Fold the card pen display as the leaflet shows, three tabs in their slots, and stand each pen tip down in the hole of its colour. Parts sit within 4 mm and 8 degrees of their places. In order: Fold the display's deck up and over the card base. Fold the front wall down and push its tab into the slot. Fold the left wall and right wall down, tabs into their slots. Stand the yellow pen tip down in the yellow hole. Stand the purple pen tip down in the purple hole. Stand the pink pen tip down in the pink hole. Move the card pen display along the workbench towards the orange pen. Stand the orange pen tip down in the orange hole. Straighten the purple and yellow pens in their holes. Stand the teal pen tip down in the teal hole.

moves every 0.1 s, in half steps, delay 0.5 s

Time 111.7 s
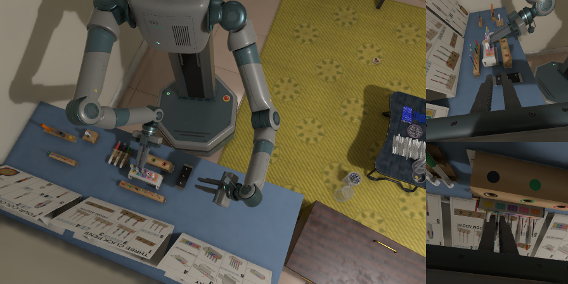C570 R398869348471541413595501469009e368777383 L467847329424557530537500593020e539824390

hold
hold
R500498506
R505490520
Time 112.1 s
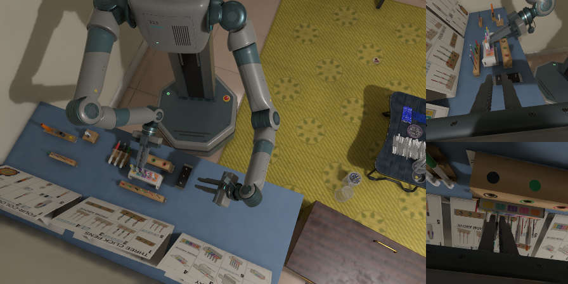C570 R398869348471541413595501469019e368777383 L467847329424557530537500593020e539824390

R510482538498498499500
R514474554
R517470561
R516464554
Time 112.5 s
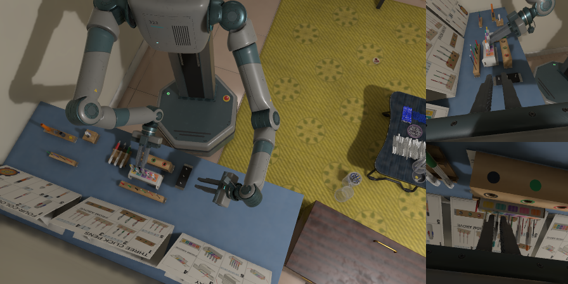C570 R398869348471541413595501469013e368777383 L467847329424557530537500593020e539824390

R512462541
R506470524
hold
R498492506
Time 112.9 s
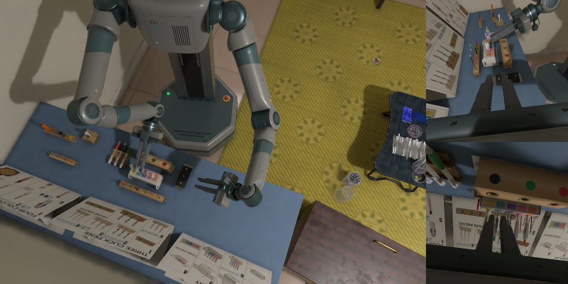C570 R400866355472541413595500469013e369777383 L467847329424557530537500593020e539824390

hold
hold
R499498502
hold
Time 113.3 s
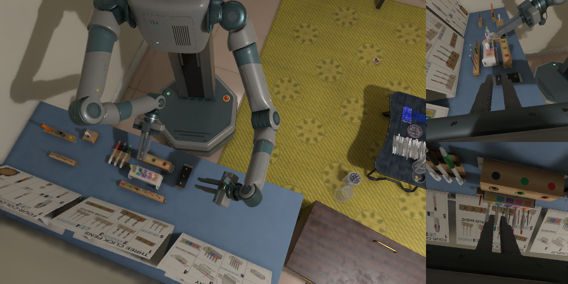C570 R402861361472541413595500470013e371776382 L467847329424557530537500593020e539824390

R499496502501500498540 L499498504500500500540
R501480504501500498540 L499498504500500500540
R500458506500500500540 L499498504500500500540
R499434504500500500517 L499496502500500500512
R498418501
R497422497
R497436497 L497498503
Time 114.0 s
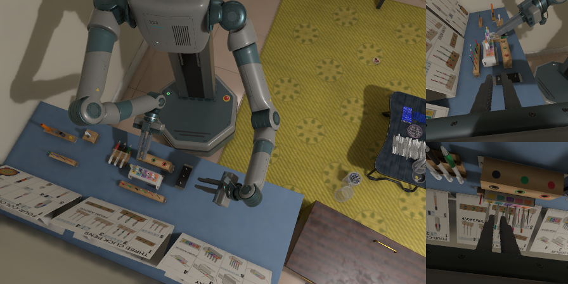C570 R402860361472541413595500469040e370776382 L467847329424557530537500593044e539824390

R496462499
R498480499
hold
hold
